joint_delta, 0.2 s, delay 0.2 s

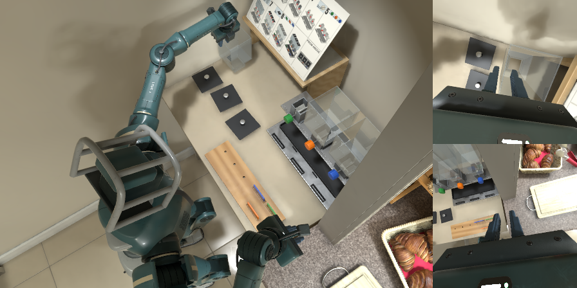R joints 152 57 -111 115 -70 80 42, 420 -216 443, 56 14 -82, 25 -97 1, 20. L joints 114 63 -122 46 -90 90 88, 450 669 208, -10 24 -97, 95 32 -2, 26. Torso joints 360. Base. Camera 273 -358 1392, 2 43 -90, 96 -26 -11

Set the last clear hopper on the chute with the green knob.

L474505502496506475498500
